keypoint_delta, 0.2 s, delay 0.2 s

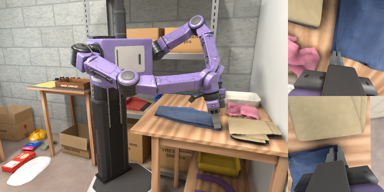R 321 368 805, 25 97 -7, -29 1 -96, 13. L 373 366 978, 8 100 -3, -95 9 29, 2. Base. Camera 393, 0 28 96, 100 1 0

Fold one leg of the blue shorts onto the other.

R500499498501500505497499491 L502500500488501503511499496 B500500500
